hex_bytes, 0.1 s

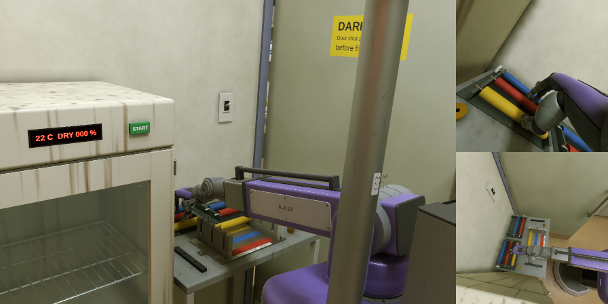R -142 575 1265, -22 93 28, -59 -36 72, 36, tips 15 22 122, 24 74 123, 6 73 123, -8 32 78, -18 32 70. Base. Camera 652, 1 26 96, 100 -5 0

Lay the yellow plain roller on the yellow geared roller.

8008008008008008009B4800800800800800800800800800800800800800800800800800800
